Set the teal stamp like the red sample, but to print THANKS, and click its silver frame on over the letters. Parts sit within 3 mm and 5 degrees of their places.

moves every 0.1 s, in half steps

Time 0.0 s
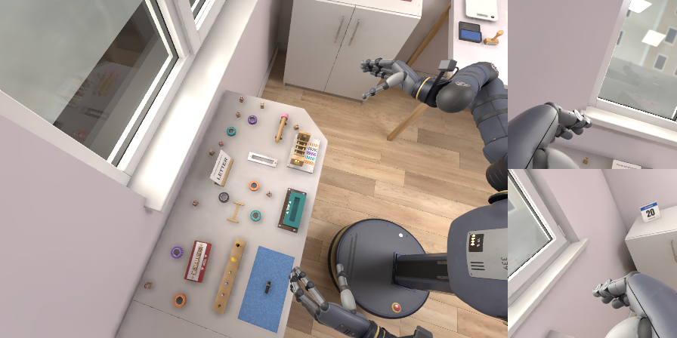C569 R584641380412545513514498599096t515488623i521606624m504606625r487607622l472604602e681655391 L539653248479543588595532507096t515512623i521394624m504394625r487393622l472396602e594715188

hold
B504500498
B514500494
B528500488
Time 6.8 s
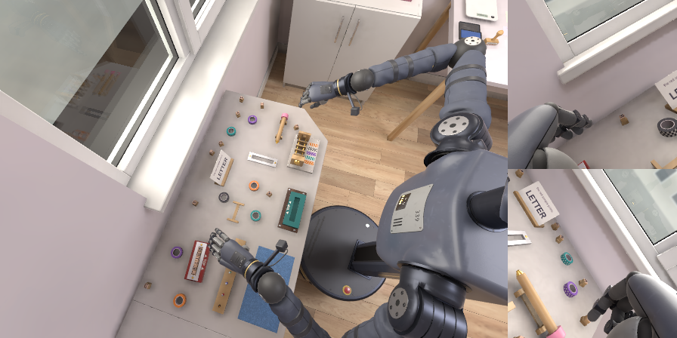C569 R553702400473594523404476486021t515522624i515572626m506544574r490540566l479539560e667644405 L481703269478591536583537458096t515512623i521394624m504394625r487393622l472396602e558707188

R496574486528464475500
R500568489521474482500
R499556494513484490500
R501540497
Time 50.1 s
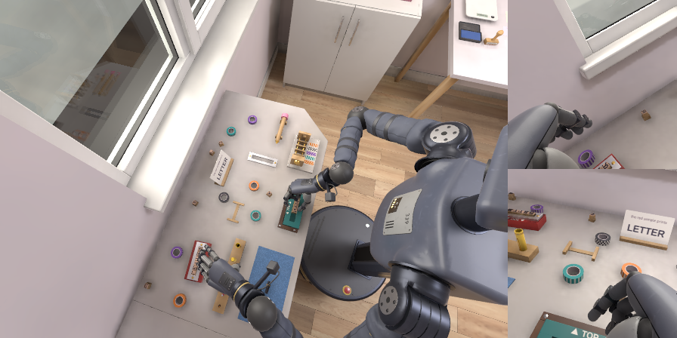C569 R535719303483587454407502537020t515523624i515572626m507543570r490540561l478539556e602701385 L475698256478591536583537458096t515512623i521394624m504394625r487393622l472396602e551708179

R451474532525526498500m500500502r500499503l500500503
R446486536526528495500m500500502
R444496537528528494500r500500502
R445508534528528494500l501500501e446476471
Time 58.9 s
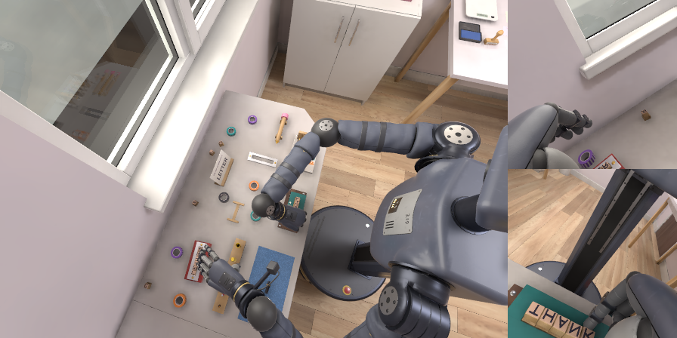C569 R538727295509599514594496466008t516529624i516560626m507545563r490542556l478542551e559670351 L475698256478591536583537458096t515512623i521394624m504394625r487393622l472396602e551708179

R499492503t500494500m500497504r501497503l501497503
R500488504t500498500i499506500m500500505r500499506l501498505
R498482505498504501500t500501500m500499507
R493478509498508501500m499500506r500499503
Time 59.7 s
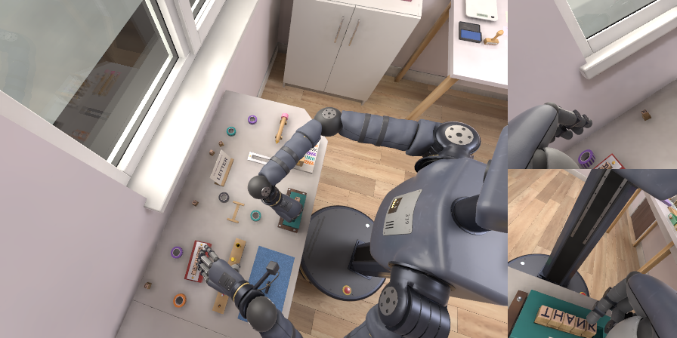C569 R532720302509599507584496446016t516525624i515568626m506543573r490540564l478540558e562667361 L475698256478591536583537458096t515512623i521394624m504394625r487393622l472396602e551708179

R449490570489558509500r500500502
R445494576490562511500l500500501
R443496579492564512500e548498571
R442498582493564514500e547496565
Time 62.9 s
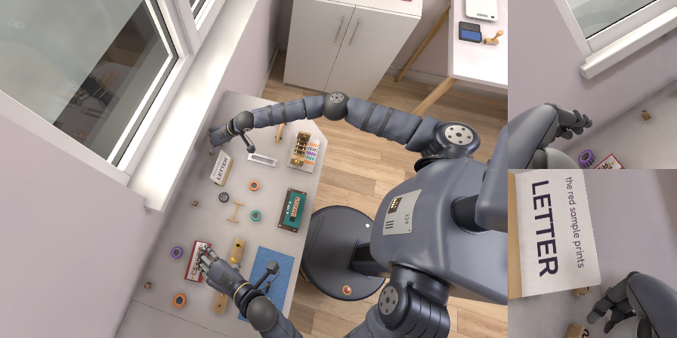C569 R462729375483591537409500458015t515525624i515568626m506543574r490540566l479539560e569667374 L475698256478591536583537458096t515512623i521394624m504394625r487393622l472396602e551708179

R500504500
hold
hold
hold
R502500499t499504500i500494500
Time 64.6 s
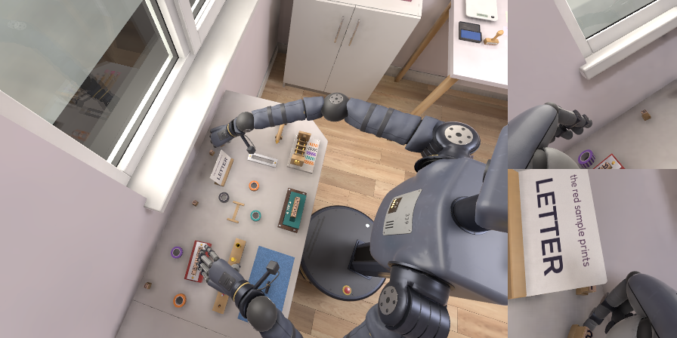C569 R462730375483591537409500458003t515532624i516557625m506543570r490540562l479539556e569667374 L475698256478591536583537458096t515512623i521394624m504394625r487393622l472396602e551708179

R500488500m500500497r500500497l500500498
R502476499501498502500m500500497r500500497l500500498
R509458492501492502500
R518444481500484500500m500500497r500501497l500501498
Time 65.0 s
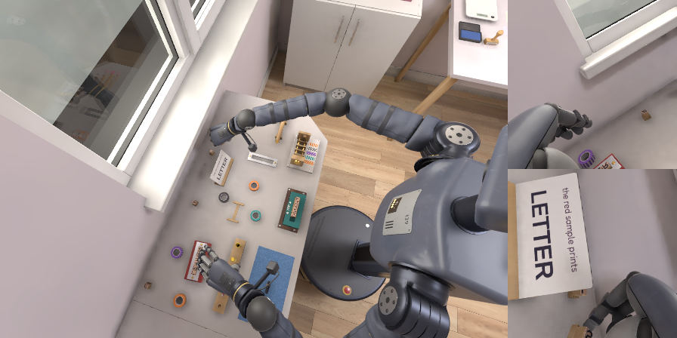C569 R464724374481591537411500455004t515532624i516557625m506544567r490540559l479540554e570665377 L475698256478591536583537458096t515512623i521394624m504394625r487393622l472396602e551708179

R536436463500464500500e532464549
R554436444498446501500
R567444434500438500500t502511497m500501498r499501499l500501499
R573452427500434500500
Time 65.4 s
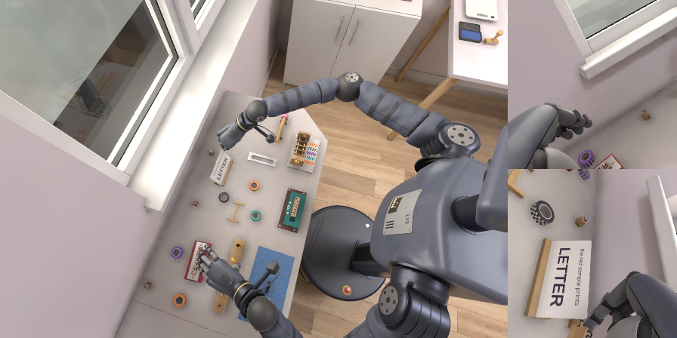C569 R475711362468591527435500424004t515532624i516557625m506544564r490541557l478541552e579659388 L475698256478591536583537458096t515512623i521394624m504394625r487393622l472396602e551708179

R575460422499432498500
R578466418497432499500m500501499r500502499l500501499
R579472416497434499500e520506515
R579476416498434501500e510502509
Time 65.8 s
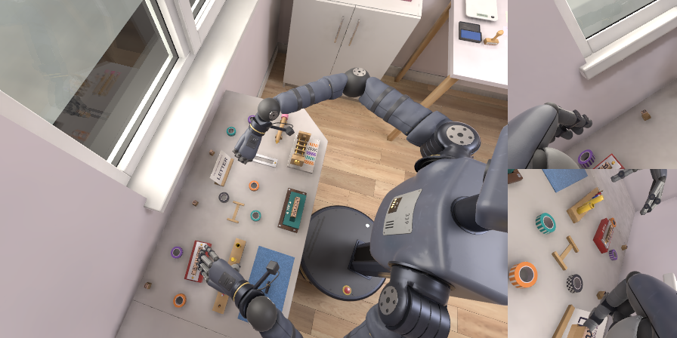C569 R491704344459591509478499402005t515532624i516557625m506545563r490543556l478542551e585660393 L475698256478591536583537458096t515512623i521394624m504394625r487393622l472396602e551708179

R578478414500434500500
R578482414499434498500
R578486414499432498500
R577490415497432499500e479510481
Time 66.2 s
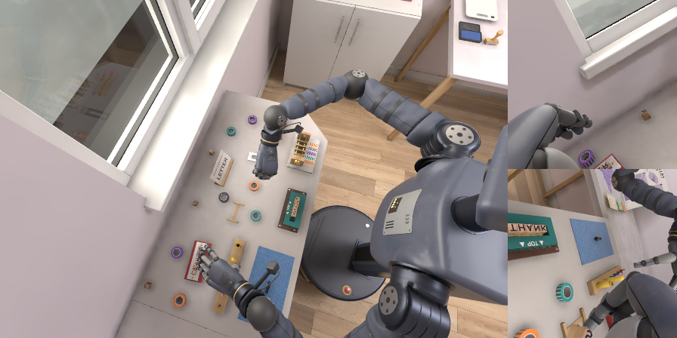C569 R507700325459591489526500404005t515532624i516557625m506545563r490543556l478542551e585662393 L475698256478591536583537458096t515512623i521394624m504394625r487393622l472396602e551708179

R576494413497432499500e472506475
R575498416499432498500e467508469
R573506416499432498500e461514460
R568514421499434498500e459516455
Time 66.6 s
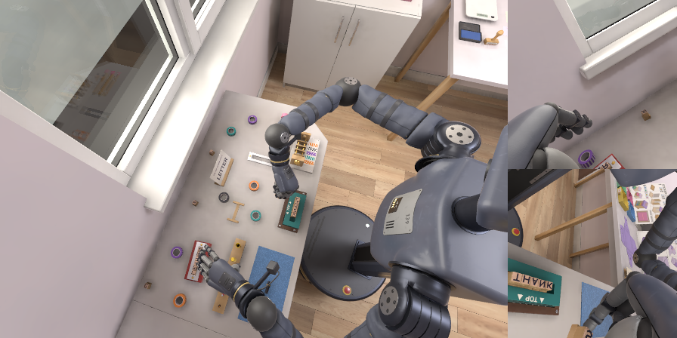C569 R523700306470590470569499428005t515532624i516557625m506545563r490543556l478542551e579664387 L475698256478591536583537458096t515512623i521394624m504394625r487393622l472396602e551708179

R565528424499434498500e458522448
R560542431499436498500e458524442
R545562448499450498500e470532450
R527578467499468498500e483540461
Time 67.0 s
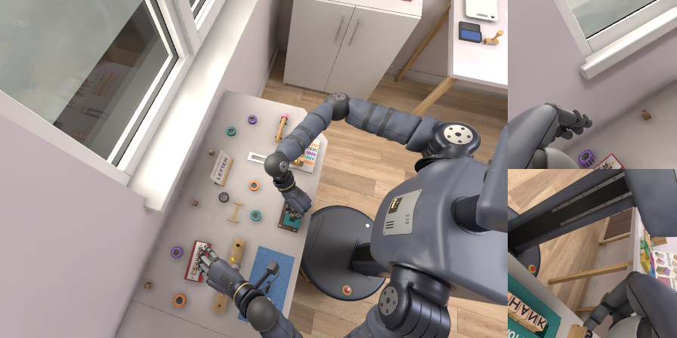C569 R535711293485591460592498462005t515532624i516557625m506545563r490543556l478542551e571669376 L475698256478591536583537458096t515512623i521394624m504394625r487393622l472396602e551708179

R513574484500484500500e498536479
R507560495e502526490
R502542499
R500526500
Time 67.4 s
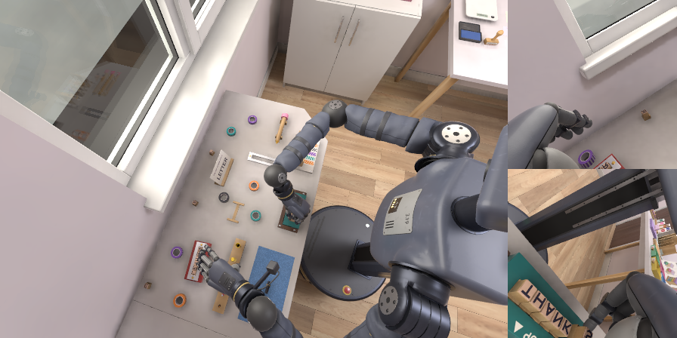C569 R536723291487590459594498466005t515532624i516557625m506545563r490543556l478542551e570675373 L475698256478591536583537458096t515512623i521394624m504394625r487393622l472396602e551708179

hold
hold
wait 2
R501502502500498500500
R502504504
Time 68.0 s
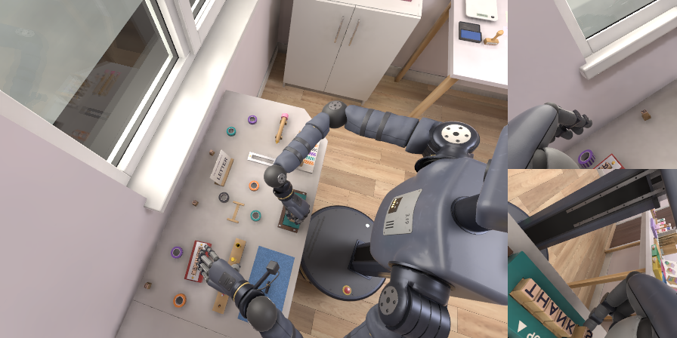C569 R536723291487590459594498466005t515532624i516557625m506545563r490543556l478542551e571676373 L475698256478591536583537458096t515512623i521394624m504394625r487393622l472396602e551708179

R502506504502498499500
R501508502
R500508500
R500510500
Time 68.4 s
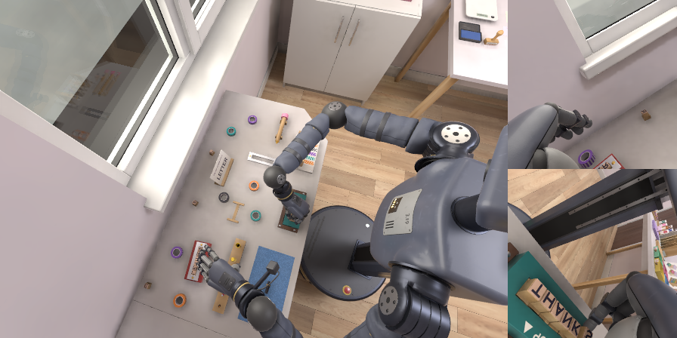C569 R536725292488591460594498467005t515532624i516557625m506545563r490543556l478542551e571677372 L475698256478591536583537458096t515512623i521394624m504394625r487393622l472396602e551708179

R500510500
R500510500
hold
hold
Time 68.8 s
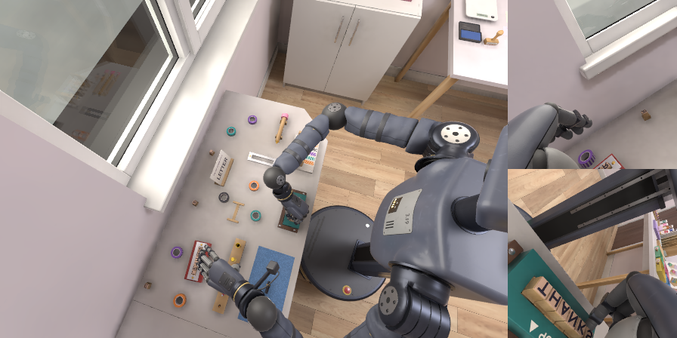C569 R536727292488591460594498467004t515532624i516557625m506545563r490543556l478542551e571678372 L475698256478591536583537458096t515512623i521394624m504394625r487393622l472396602e551708179

hold
R500502500t501506499i500495499
Rt501500500i500499500
Rt500498500i500501500
Rt500497500i500502500
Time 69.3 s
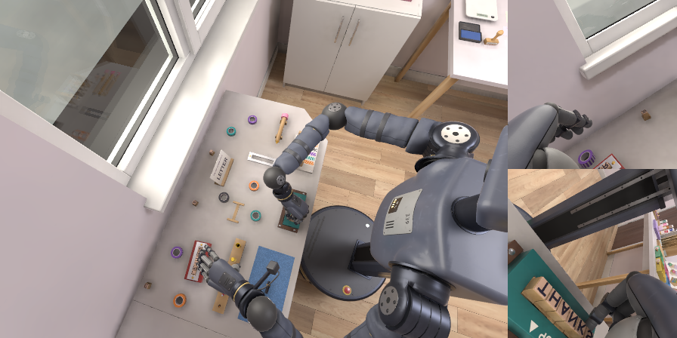C569 R536727292488591460594498467007t515530624i516558626m506545563r490543556l478542551e571678372 L475698256478591536583537458096t515512623i521394624m504394625r487393622l472396602e551708179

R500500500t500496500i500504500
R500496500t500492500i499511500m500500502r500499502l500499501
R500490500t500490500i499515499m500498507r500497503l501498505
R502482499t500495500i499510500m500499505r500498506l500499503
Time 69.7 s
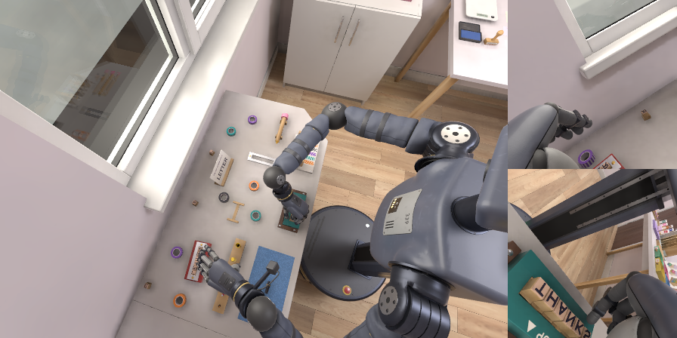C569 R536726292488591460594498467021t515522624i515570625m506544567r490541558l478541554e571677372 L475698256478591536583537458096t515512623i521394624m504394625r487393622l472396602e551708179

R502472499i500504500m500499507r500499504l501498505
R500468500m500500506l501499504
R498474501r500500502
R500486500r500500502l500500502
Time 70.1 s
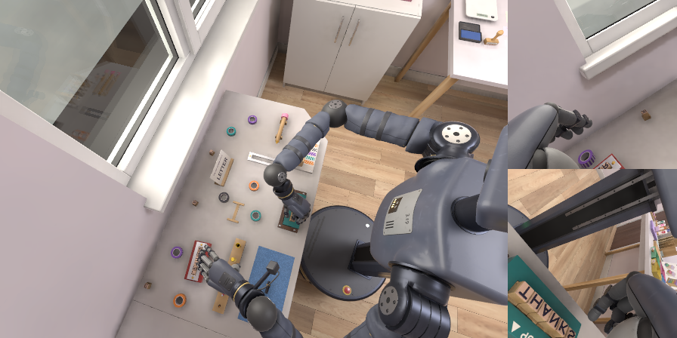C569 R536720292488591460594498467022t515522624i515572625m507544574r490540563l479539558e570675373 L475698256478591536583537458096t515512623i521394624m504394625r487393622l472396602e551708179

R500494500r500500502l500500502
Rr500500502
Rr500500502
Rr500500502
hold
Rt500497501i499504501
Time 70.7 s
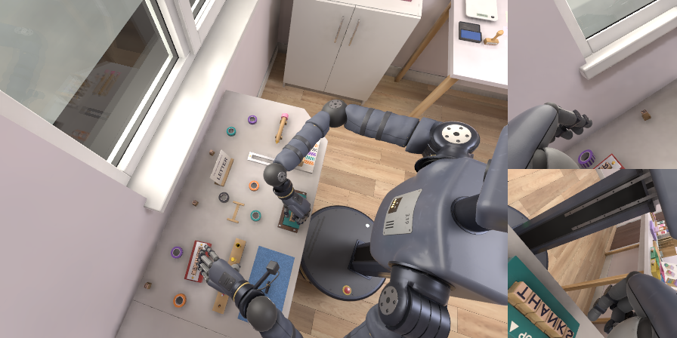C569 R536719292488591460594498467022t515522624i515572625m506544574r490540566l479539560e570675373 L475698256478591536583537458096t515512623i521394624m504394625r487393622l472396602e551708179

Rt500487502i499516502
Rt500475501i500526500
Rt501471498i501527497
Rt501479497
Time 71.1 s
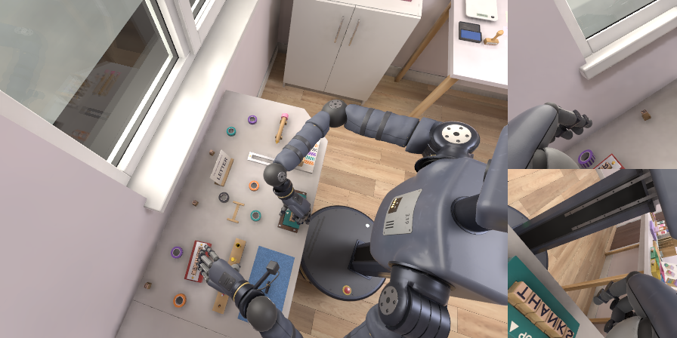C569 R536719292488591460594498467063t515495625i515600625m506544574r490540566l479539560e570675373 L475698256478591536583537458096t515512623i521394624m504394625r487393622l472396602e551708179

Rt500489497
Ri500503499
hold
hold
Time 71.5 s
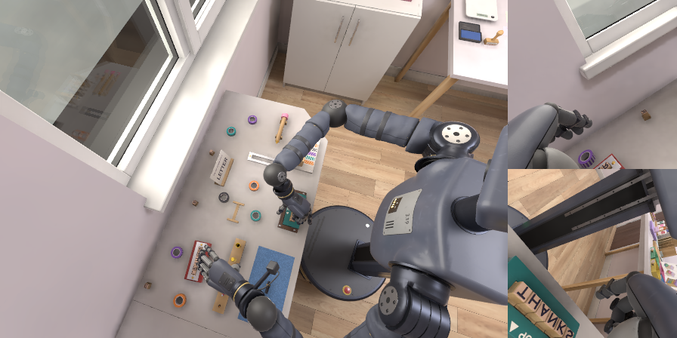C569 R536719292488591460594498467072t515488623i515605624m506544574r490540566l479539560e570675373 L475698256478591536583537458096t515512623i521394624m504394625r487393622l472396602e551708179

R497498508502506499500t500506501i500494501
R493498518504514500500t500515501i500484500
R488500533506526499500t500516499i500483497e517488530
R482500545509536496500t500514493i500486490e523484538
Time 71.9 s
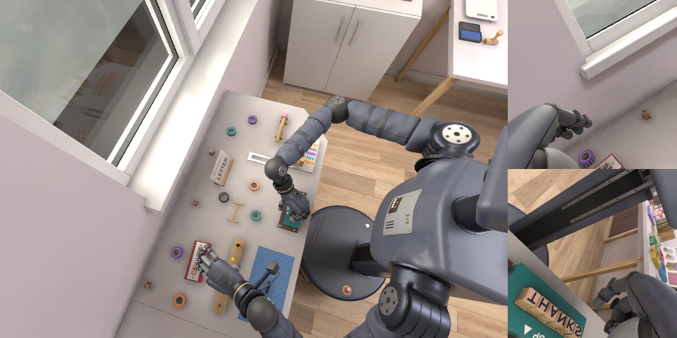C569 R534719297483592465589499454048t515503623i515588622m506544574r490540566l479539560e572674376 L475698256478591536583537458096t515512623i521394624m504394625r487393622l472396602e551708179

R472500562510546493500i500494492
R467502575511554491500i500497495
R463504586513558490500t500502498i500499500
R460504589512558488500t500501498i500500499
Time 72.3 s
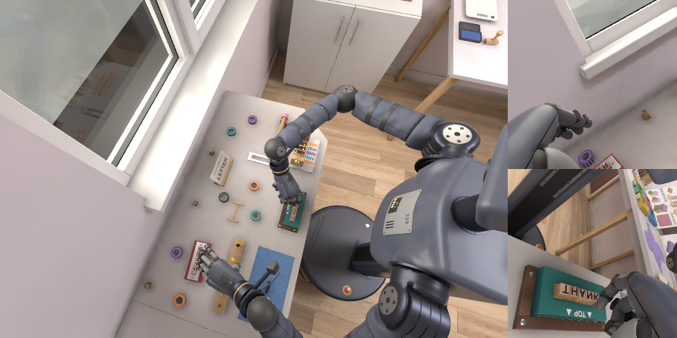C569 R527720314480596482564499423040t515509617i515583616m506544574r490540566l479539560e579671385 L475698256478591536583537458096t515512623i521394624m504394625r487393622l472396602e551708179

R458504590510558487500t498502497e533482536
R459504592510558487500t500501497e529480531
R457506592507558486500t500500499e526486526
R459510592504558485500e522490521
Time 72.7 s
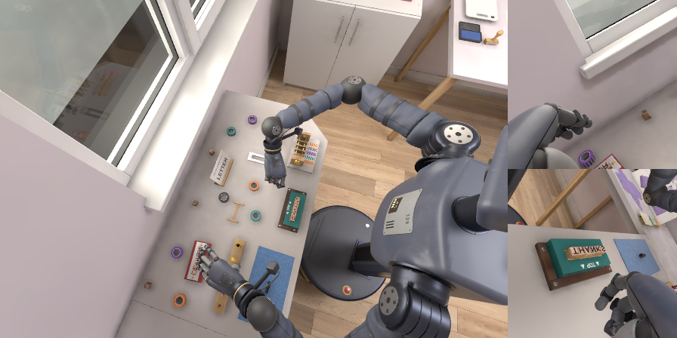C569 R518722334485599495526499403039t515510614i516584615m506544574r490540566l479539560e585668392 L475698256478591536583537458096t515512623i521394624m504394625r487393622l472396602e551708179

R458512590504558485500
R458514585503558486500
R464518574500554485500
R470524563499546487500
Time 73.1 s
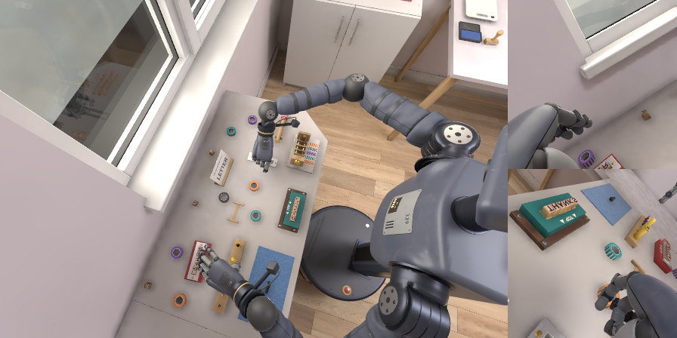C569 R510725352496600500484499401039t515510615i516584615m506544574r490540566l479539560e588667394 L475698256478591536583537458096t515512623i521394624m504394625r487393622l472396602e551708179

R479530546501534491500
R487534530499524494500
R493530514501512497500
R498520505500504500500
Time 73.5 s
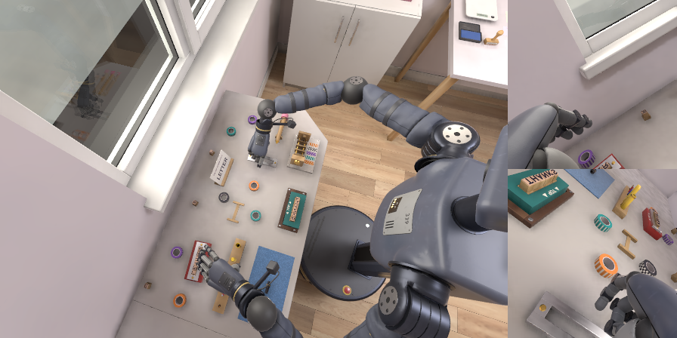C569 R508731358500600500470500405039t515510615i516584615m506544574r490540566l479539560e588670393 L475698256478591536583537458096t515512623i521394624m504394625r487393622l472396602e551708179

R500510500
hold
hold
hold
R499510498t501505493i500495493
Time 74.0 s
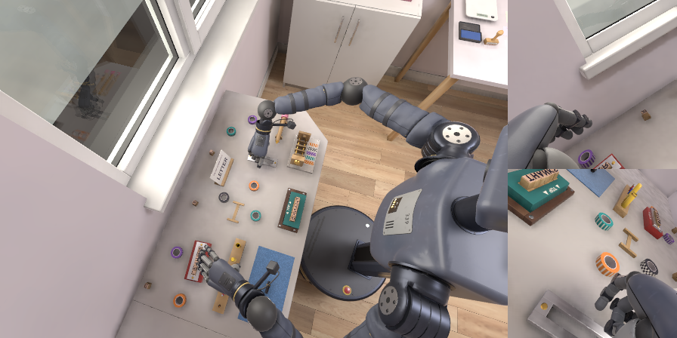C569 R508732358500600500470500405039t515510614i516583615m506544574r490540566l479539560e588671393 L475698256478591536583537458096t515512623i521394624m504394625r487393622l472396602e551708179

R498520496
R498524496t501505494i501495494e493504494
R499518498t501504497i501496498
R500510500t501505499i501496500
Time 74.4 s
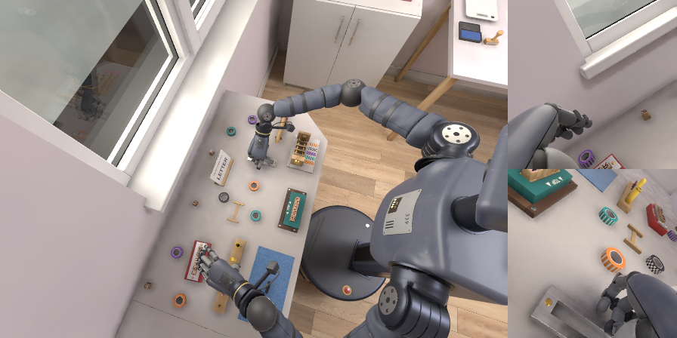C569 R508737357500600500470500405028t516517607i516576607m506544574r490540566l479539560e587672392 L475698256478591536583537458096t515512623i521394624m504394625r487393622l472396602e551708179

R500506500t500505499i500495500
Rt500505499i500495500
R500502500t500503500i500495500
Rt500498500i500499500
Rt500500499i500498499m500500499r500500499l500500499
Rt500504499i501496498m500500497r500500497l500500497
